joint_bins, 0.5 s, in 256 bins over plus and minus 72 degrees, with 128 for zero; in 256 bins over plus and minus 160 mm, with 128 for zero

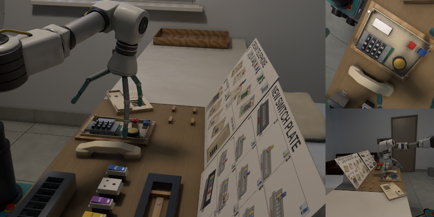R joints 89 38 -78 111 98 -102 74, 521 -106 845, -22 0 -98, 98 2 -22, 175, tips 0 -123 184, 105 61 184, -105 60 184. Torso joints 248. Camera 809 -1050 1295, -13 91 -40, 99 15 2

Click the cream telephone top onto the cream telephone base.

128 122 127 128 125 129 128 255 128 140 134 117 122 135 139 122 135 128
